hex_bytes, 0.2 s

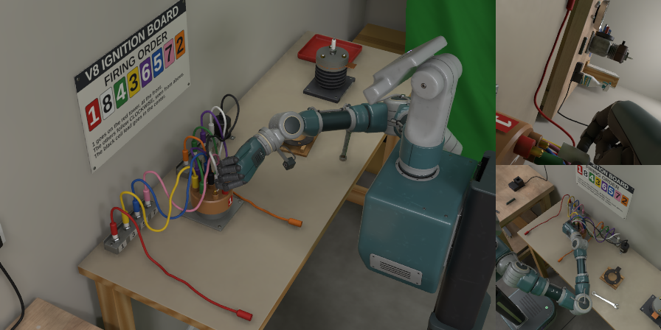R -79 1074 1232, -93 36 0, -1 -2 -100, 2, tips 19 34 105, 18 58 108, 7 45 63, -10 44 56, -22 42 50. Base. Camera 1209, 0 64 77, 100 0 0

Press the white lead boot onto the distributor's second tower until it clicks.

7F3807847800800800FFF800800800800800800800800800800800800800800800800800800
